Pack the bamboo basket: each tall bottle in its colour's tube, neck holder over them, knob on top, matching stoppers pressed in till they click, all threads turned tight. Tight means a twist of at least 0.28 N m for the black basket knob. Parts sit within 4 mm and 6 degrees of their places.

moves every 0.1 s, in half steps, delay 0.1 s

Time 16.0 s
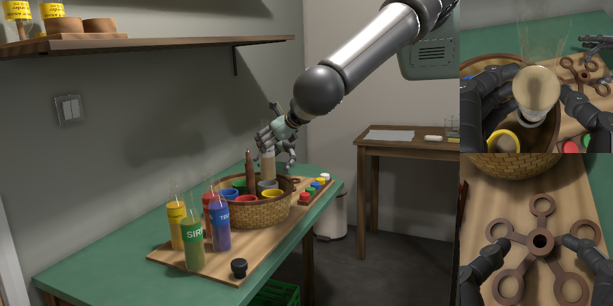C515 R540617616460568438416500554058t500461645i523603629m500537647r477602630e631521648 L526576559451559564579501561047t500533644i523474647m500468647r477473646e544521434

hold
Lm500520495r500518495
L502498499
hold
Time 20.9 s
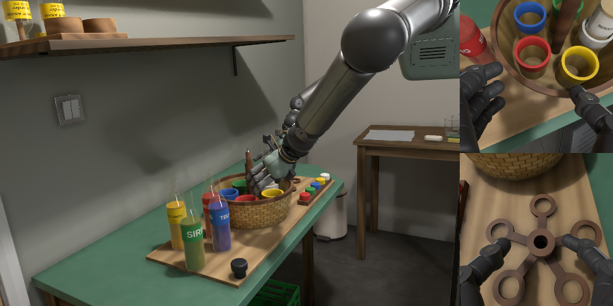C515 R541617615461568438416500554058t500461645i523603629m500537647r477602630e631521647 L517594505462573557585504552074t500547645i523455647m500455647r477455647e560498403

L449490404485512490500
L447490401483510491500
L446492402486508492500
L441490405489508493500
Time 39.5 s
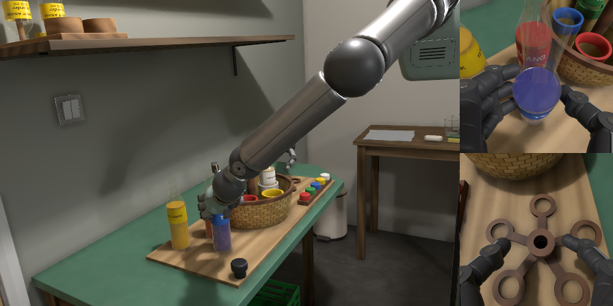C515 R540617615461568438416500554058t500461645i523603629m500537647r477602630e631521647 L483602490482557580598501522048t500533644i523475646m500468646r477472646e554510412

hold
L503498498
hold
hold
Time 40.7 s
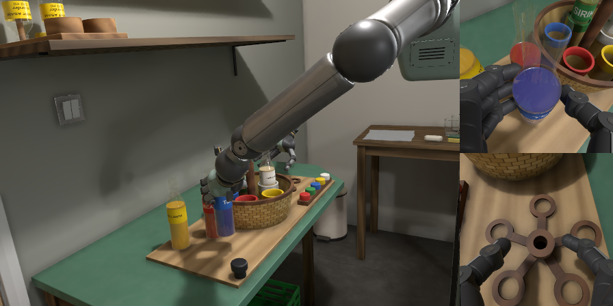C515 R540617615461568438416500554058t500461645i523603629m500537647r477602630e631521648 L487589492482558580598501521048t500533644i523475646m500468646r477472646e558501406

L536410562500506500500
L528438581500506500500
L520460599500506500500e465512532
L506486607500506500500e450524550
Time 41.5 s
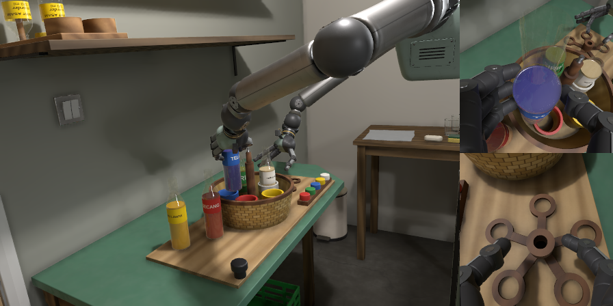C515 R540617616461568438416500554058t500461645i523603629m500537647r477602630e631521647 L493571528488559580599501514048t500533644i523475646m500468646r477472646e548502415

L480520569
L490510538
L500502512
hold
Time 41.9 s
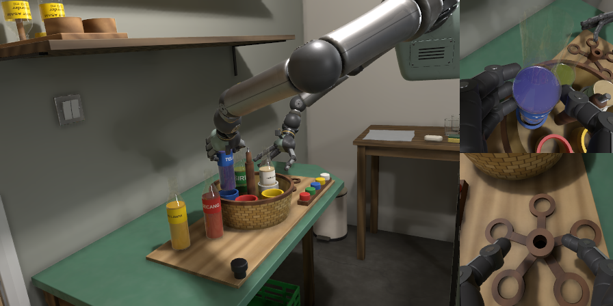C515 R540617616461568438416500554058t500461645i523603629m500537647r477602630e631521648 L488576544489559580599501513048t500533644i523475646m500468646r477472646e541509429

hold
hold
hold
L500508500
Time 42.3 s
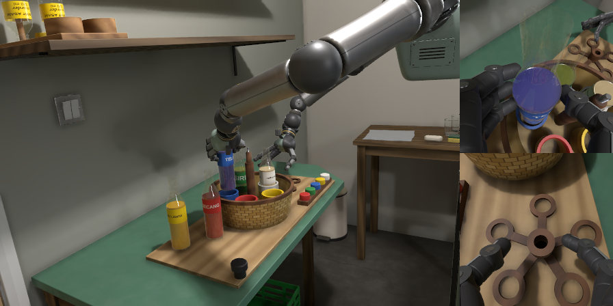C515 R541617615460568438416500554058t500461645i523603629m500537647r477602630e631521648 L488576544489559580599501513048t500533644i523475646m500468646r477472646e541509429

L500518500499500503500
L502524499
L502528496501500502500
L502548496
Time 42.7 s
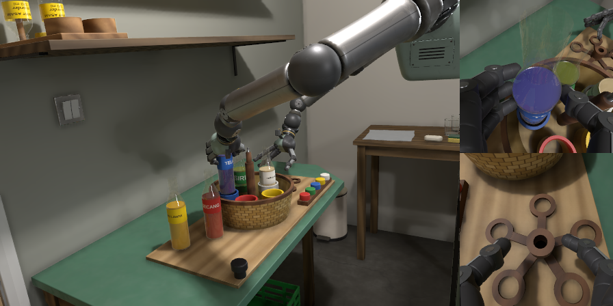C515 R540617616461568438416500554058t500461645i523603629m500537647r477602630e631521648 L488580544488559580599502513048t500533644i523475646m500468646r477472646e541510430

L503568498e497526527
L504572500
L502558499
L503542498
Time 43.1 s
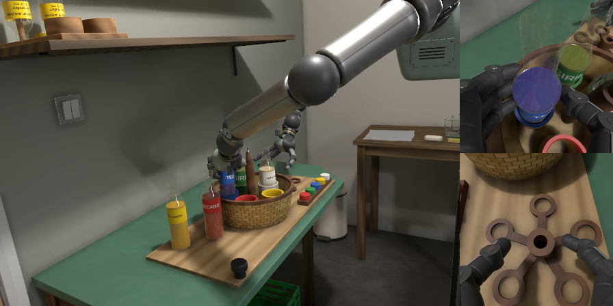C515 R540617616461568438416500554058t500461645i523603629m500537647r477602630e631521647 L488594544488559580599502513048t500533644i523475646m500468646r477472646e542516434

L502524496
L503510498
hold
hold
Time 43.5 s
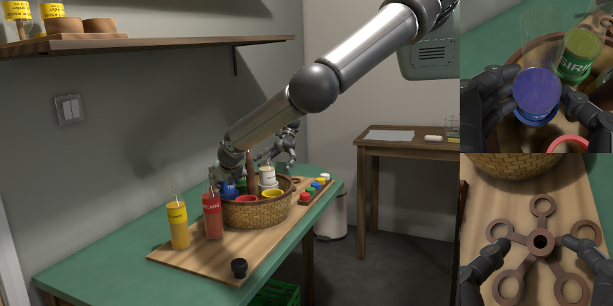C515 R540617616461568438416500554058t500461645i523603629m500537647r477602630e631521648 L488600544488559580599502513048t500533644i523475646m500468646r477472646e542519436

hold
L502500499t500483496i500510498m500510499r500510498
L502500499500498500500t500499500i500501500m500501500r500501500
Lt500501500i500499500m500499500r500499500
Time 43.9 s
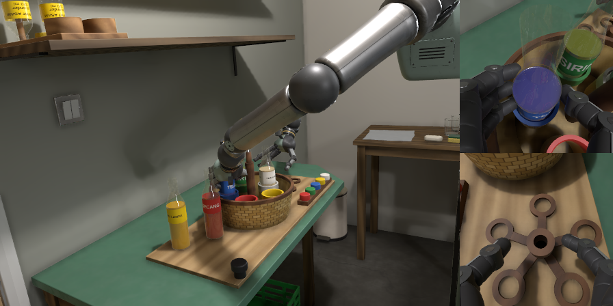C515 R541617616461568438416500554058t500461645i523603629m500537647r477602630e631521647 L488600544488559580599502513048t500533644i523475646m500468646r477471646e542519436

L503500498
Lt500499500i500499500m500499500r500499500
Lt500500499i500499500r500499500
Lt500504500i500495500m500495500r500495500
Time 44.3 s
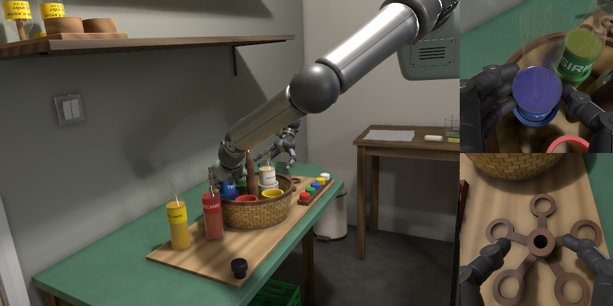C515 R541617616461568438416500554058t500461645i523603629m500537647r477602630e631521647 L488601544488559580599502514053t500536644i523472647m500466647r477470647e542520436

L502494496t500509500i500487500m500491500r500490500
L501480495500502500500t500512501i500483500m500489500r500488500
L498440492500500500500t500509501r500490500
L495404487500496500500t500504500i500493500m500497500
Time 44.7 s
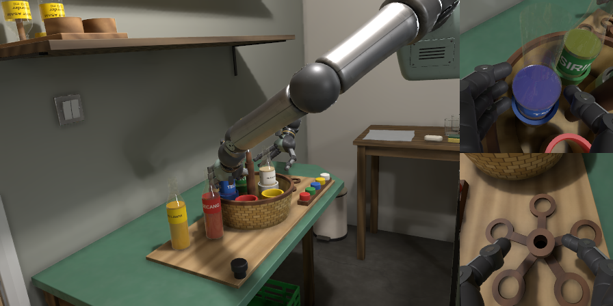C515 R540617616461568438416500554058t500461645i523603629m500537647r477602630e631521647 L488599543488559580599502513067t500543645i523461647m500458647r477461647e542519435

L492394470500492500500i500498500
L488400451500490500500e512446445
L479418431502486499500e516448444
L468438417502484499500
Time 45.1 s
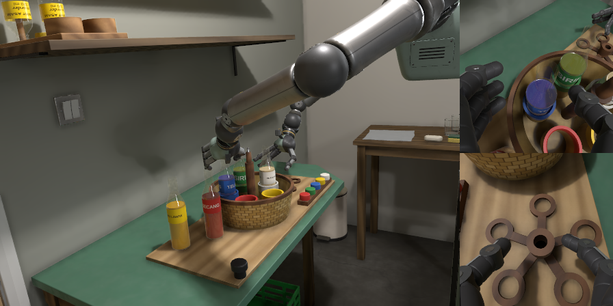C515 R541617616461568438416500554058t500461645i523603629m500537647r477602630e631521647 L486579537483559579598502519074t500547645i523455647m500455647r477456647e544509424

L464462405502482499500
L466482402502480499500
L472504396500478500500
L476516394501478502500
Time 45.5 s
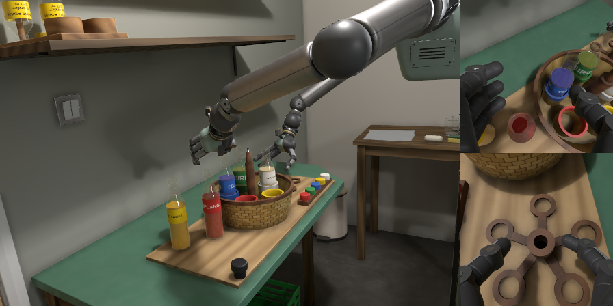C515 R540617615461568438416500554058t500461645i523603629m500537647r477602630e631521647 L478570517473558577595501532074t500547645i523455647m500455647r477456647e550501413

L475532397501480502500
L473544405502482499500
L464558422502484499500
L455570438500486500500e485530522
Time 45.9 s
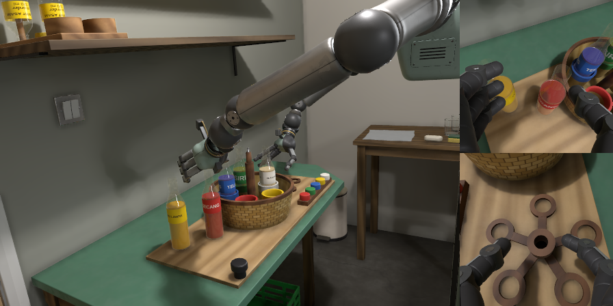C515 R541617615460568438416500554058t500461645i523603629m500537647r477602630e631521647 L472577495462558572589501546074t500547645i523455647m500455647r477456647e557499406

L451574463500490500500e474540538
L453564483498494501500
L474538494498496501500
hold
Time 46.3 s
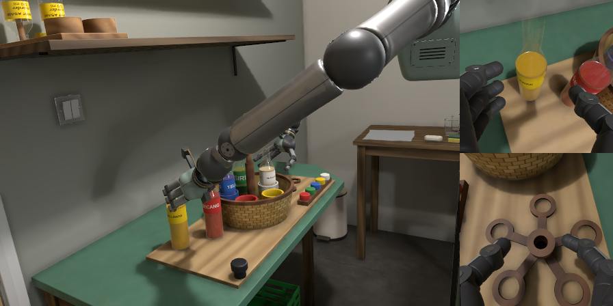C515 R540617615461568438416500554058t500461645i523603629m500537647r477602630e631521647 L460592486457558569585500553074t500547645i523455647m500455647r477456647e553507412

hold
hold
L503498501
hold
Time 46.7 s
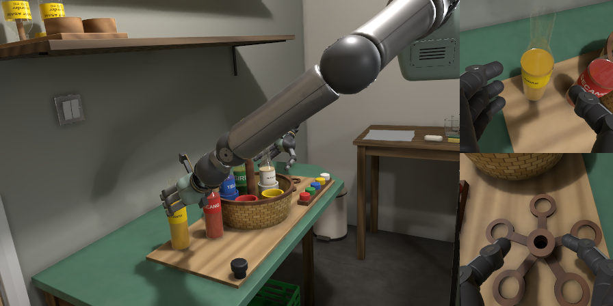C515 R541617615460568438416500554058t500461645i523603629m500537647r477602630e631521648 L460593485456558569585501553074t500547645i523455647m500455647r477456647e553508413

L497504511t500496500i500503500m500503500r500503500
L489514525t500495500i500505500m500505500r500505500
L480524542t500495500
L473532550502500499500t500495500i500505500m500505500r500505500
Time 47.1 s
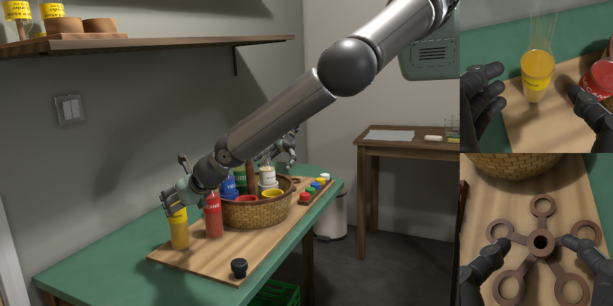C515 R540617615461568438416500554058t500461645i523603629m500537647r477602630e631521647 L458595488456558569585501553070t500545645i523457647m500457647r477458647e551510416

L473532550t500495500i500505500m500505500r500505500
L480524537t500495500i500505500m500505500r500505500
L490512522t500495500i500505500m500505500r500505500
L498502508t500495500i500505500m500505500r500505500
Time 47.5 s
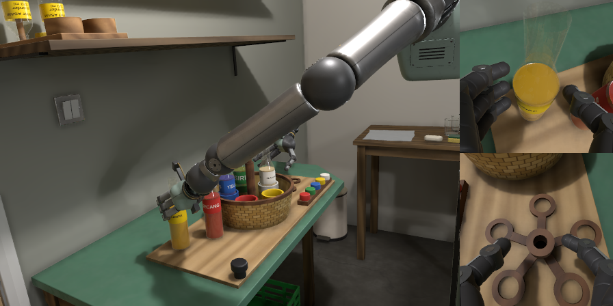C515 R540617616461568438416500554058t500461645i523603629m500537647r477602630e631521648 L452602498457557569585500553059t500539645i523463647m500463647r477463647e546517427

L502498499t500495500i500505500m500505500r500505500
Lt500495500i500505500m500500499r500505500
Lt500501500i500506500m500499500r500505500
L503498501t500501500i500506500r500501500
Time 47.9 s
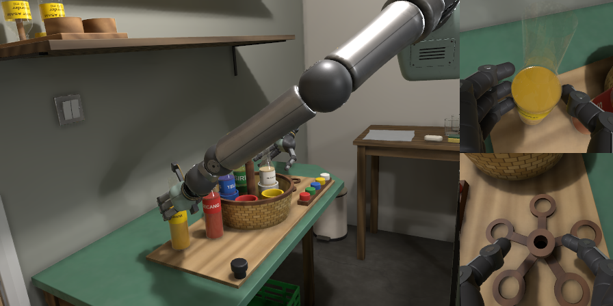C515 R541617615460568438416500554058t500461645i523603629m500537647r477602630e631521648 L451603498456557569585500553052t500535645i523468647m500465647r477468647e546518428

Li500506500
Li500501500r500501500
Lt500486497i500506498m500507499r500508498
Lt500473492i500513496m500514497r500515496
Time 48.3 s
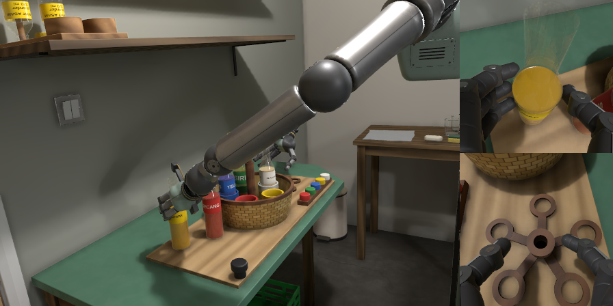C515 R540617615461568438416500554058t500461645i523603629m500537647r477602630e631521648 L451603498456558569585500553055t500537645i523473647m500464647r477469647e546518428

Lt500465487i500518494m500518496r500519495
Lr500519495
Lt500466488i500519494m500518496r500520495
Lt500467488
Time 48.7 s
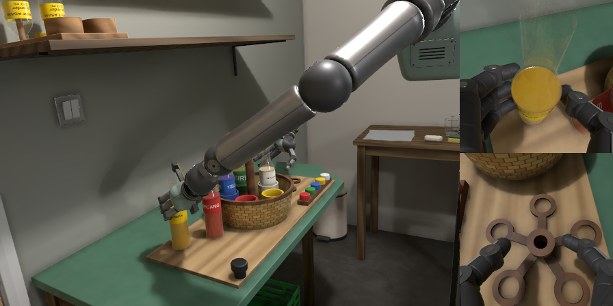C515 R540617616461568438416500554058t500461645i523603629m500537647r477602630e631521648 L451603499456558569585500553048t500533644i523474646m500467646r477470646e546518428

hold
hold
L502492499
L506484499
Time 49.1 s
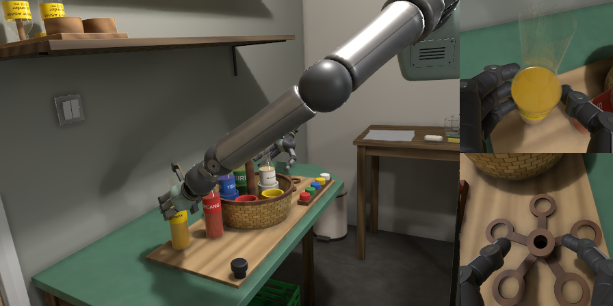C515 R540617616461568438416500554058t500461645i523603629m500537647r477602630e631521648 L451603498456558569585500553048t500533644i523474646m500467646r477471646e546518428

L517472493
L535460484
L553450476
L566444474501502502500e530452436
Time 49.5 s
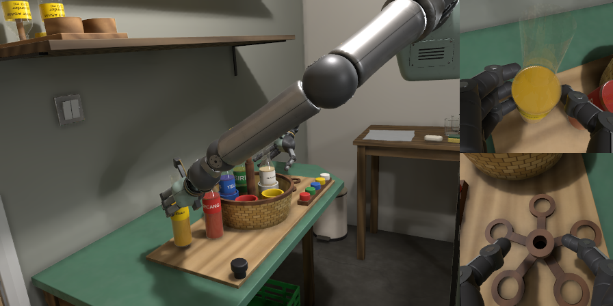C515 R540617616461568438416500554058t500461645i523603629m500537647r477602630e631521648 L455599497456558569584500554047t500533644i523475646m500468646r477471647e548514422

L577440477
L582440483500504500500
L586442492
L585442504500504500500
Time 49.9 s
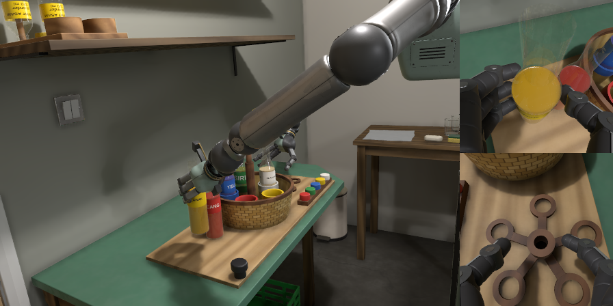C515 R540617615461568438416500554058t500461645i523603629m500537647r477602630e631521647 L470587491457558569585500553047t500533644i523475646m500468646r477471647e557503407

L590442520500504500500
L590448536499506498500
L587454551
L585460564500504500500
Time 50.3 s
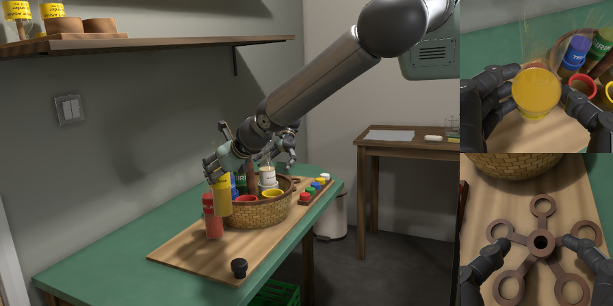C515 R540617615461568438416500554058t500461645i523603629m500537647r477602630e631521647 L489576495459559570586501550047t500533644i523475646m500468646r477471647e565493398

L580472571500504500500
L579484577500504500500
L577496581500504500500
L573506583
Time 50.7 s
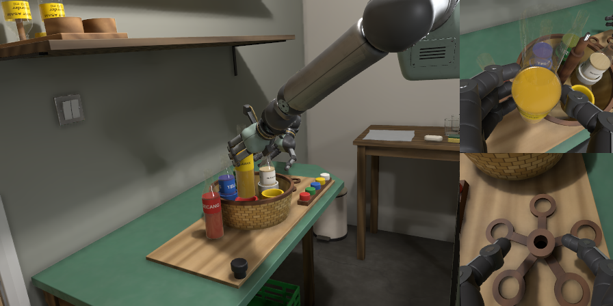C515 R540617615461568438416500554058t500461645i523603629m500537647r477602630e631521647 L506570510461559570588501548047t500533644i523475646m500468646r477471647e565492398

L571516584502504499500e465550539
L567522579
L553520568500502500500
L544518553
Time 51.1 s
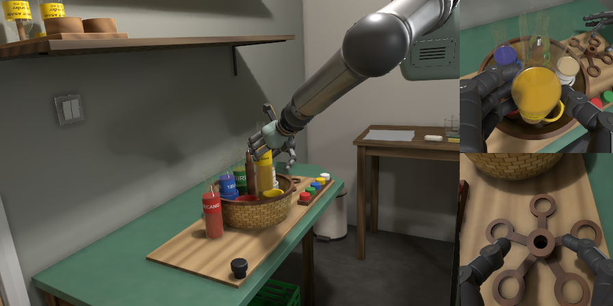C515 R540617616461568438416500554058t500461645i523603629m500537647r477602630e631521647 L521574527462559572589501546047t500533644i523475646m500468646r477471647e559502405

L524508525
hold
hold
hold
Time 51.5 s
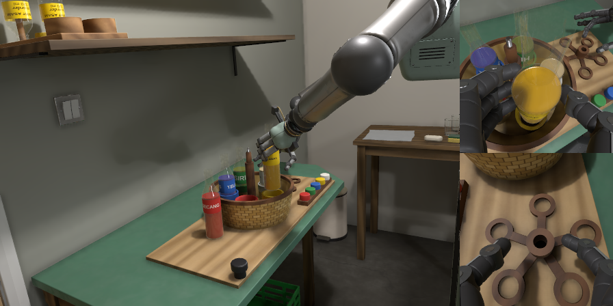C515 R540617616461568438416500554058t500461645i523603629m500537647r477602630e631521647 L527577535463559571589500546047t500533644i523475646m500468646r477471647e557509409

hold
hold
L502508499498500501500
L502520499496500500500
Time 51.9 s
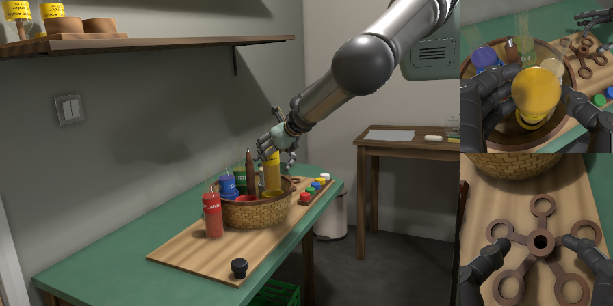C515 R540617616461568438416500554058t500461645i523603629m500537647r477602630e631521647 L526577535463559572589500546047t500533644i523475646m500468646r477471647e557509409

L502526499
L501528497
L503548498
L503568498
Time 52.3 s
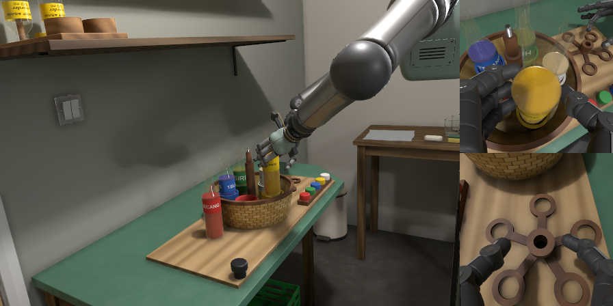C515 R540617616461568438416500554058t500461645i523603629m500537647r477602630e631521647 L526582535463561570589501546047t500533644i523475646m500468646r477471647e556511411

L503572498
L502562499
L503546498
L503528498e498514513
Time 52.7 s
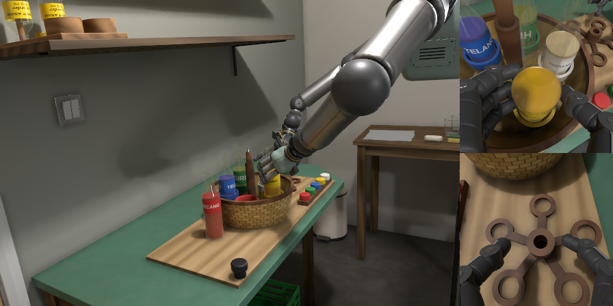C515 R540617616461568438416500554058t500461645i523603629m500537647r477602630e631521647 L526597535463561571589501546047t500533644i523475646m500468646r477471647e558519414

L503512498e496504509
hold
hold
hold
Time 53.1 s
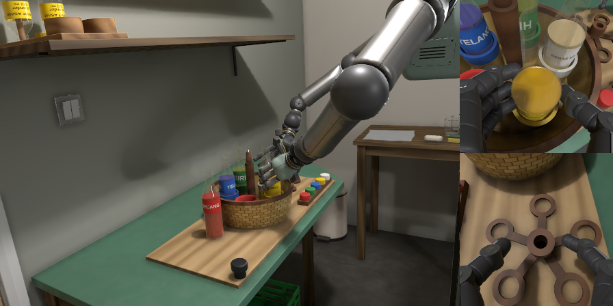C515 R541617616460568438416500554058t500461645i523603629m500537647r477602630e631521647 L526601534463560571589501546047t500533644i523475646m500468646r477471647e558521416

L502498499
hold
hold
hold
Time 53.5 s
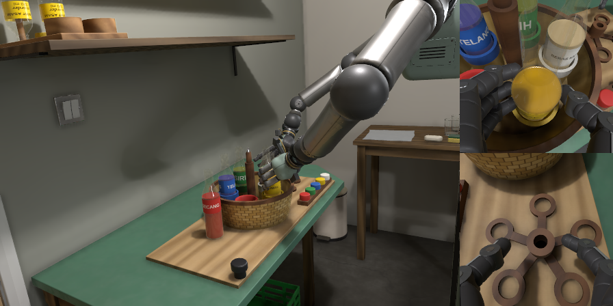C515 R541617616461568438416500554058t500461645i523603629m500537647r477602630e630521647 L526601535463561570589501546048t500533644i523474646m500467646r477471647e558521416

L502500499t500479495i500511498m500511498r500512497
L502502499500498500500t500496500i500502500m500502500r500502500
Lt500501500i500499500m500499500r500499500
hold
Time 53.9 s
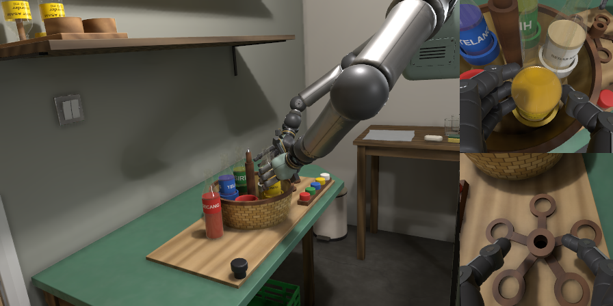C515 R541617616461568438416500554058t500461645i523603629m500537647r477602630e631521647 L526601535462560570589501546049t500534645i523474647m500467646r477470647e558521416

Lm500499500r500499500
Lt500500499i500500499r500499500
L503500498t500503500i500497500m500496500r500496500
L506496494t500508500i500489500m500493500r500491500
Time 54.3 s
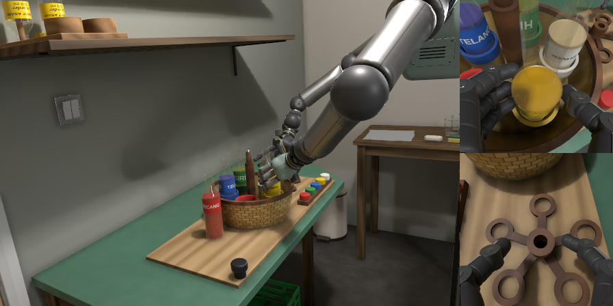C515 R540617616461568438416500554058t500461645i523603629m500537647r477602630e630521647 L526602535462561570589501546053t500536644i523472647m500465647r477469647e558521416

L509490488501502502500t500512500i500482499m500490500r500489500
L515484473i500484500m500491500r500490500
L518480455t500505501i500492500m500495500
L511478443503498501500m500499500
